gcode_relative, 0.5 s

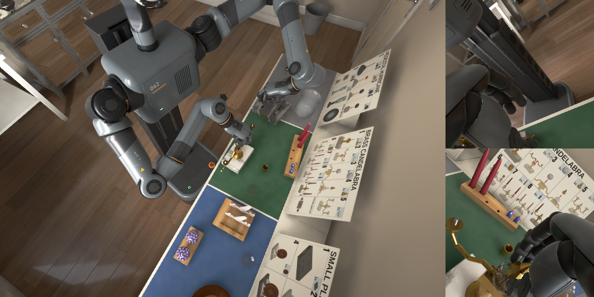R 379 103 196, 1 1 -100, 92 39 1, 20, tips 16 27 123, 25 63 125, 6 64 125, -14 43 57. L 377 302 269, -1 1 -100, 90 43 -1, 45, tips 17 -16 124, 26 -77 125, 6 -78 125, -13 -40 67. Base. Camera 627 -284 996, -30 33 -89, 74 67 0

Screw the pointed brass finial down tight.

T1 G91 G1 X-0.8 Y-1.7 Z-0.7 A0.1 B0.5 C57.5 S29.5
T1 M100 (thumb) 0.0 -6.0 0.5
T1 M100 (index) 0.2 5.0 0.5
T1 M100 (middle) 0.0 6.1 0.8
T1 M100 (ring) -0.1 -1.0 0.7
T2 G91 G1 X0.0 Y0.0 Z0.0 A0.0 B0.0 C0.0 S45.9
